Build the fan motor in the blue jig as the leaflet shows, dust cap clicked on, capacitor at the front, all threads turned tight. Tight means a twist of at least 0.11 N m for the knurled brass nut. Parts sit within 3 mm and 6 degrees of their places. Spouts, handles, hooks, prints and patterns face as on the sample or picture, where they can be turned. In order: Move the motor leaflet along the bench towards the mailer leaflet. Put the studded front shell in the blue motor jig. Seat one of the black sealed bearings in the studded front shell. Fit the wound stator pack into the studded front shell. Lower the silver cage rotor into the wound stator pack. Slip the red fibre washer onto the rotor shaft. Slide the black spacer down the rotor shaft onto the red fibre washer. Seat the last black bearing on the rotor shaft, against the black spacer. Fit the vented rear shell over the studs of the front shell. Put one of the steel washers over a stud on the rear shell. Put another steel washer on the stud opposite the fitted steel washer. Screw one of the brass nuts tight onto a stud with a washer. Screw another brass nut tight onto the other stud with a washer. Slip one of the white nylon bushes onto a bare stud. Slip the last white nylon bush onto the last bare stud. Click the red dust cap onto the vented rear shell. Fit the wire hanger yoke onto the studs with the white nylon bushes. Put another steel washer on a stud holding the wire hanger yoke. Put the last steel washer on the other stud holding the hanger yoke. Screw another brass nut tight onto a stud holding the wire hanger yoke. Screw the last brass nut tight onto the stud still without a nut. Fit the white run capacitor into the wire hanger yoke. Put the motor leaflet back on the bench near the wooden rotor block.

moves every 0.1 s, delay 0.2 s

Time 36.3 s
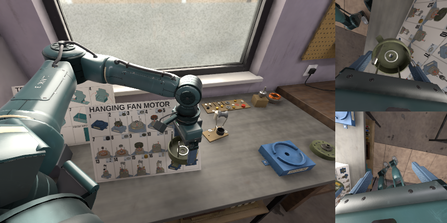C538 R598564262500600501558500418110e627530195 L512601331500600500468500595099e439534342

B506494497
B514488494
B522480491
B529474488
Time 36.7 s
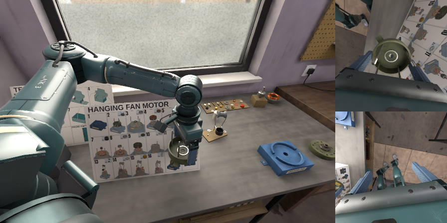C538 R599564262501600501558500418110e627530195 L513601331500600500468500595099e439534342

B533470486
B537467484
B539464483
B540463482
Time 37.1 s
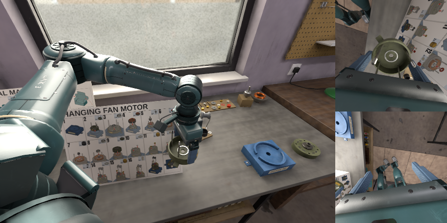C538 R598564262501600501558500418110e625530195 L513601331500600500468500595099e437534341

B539464483
B537466484
B534469485
B529474487
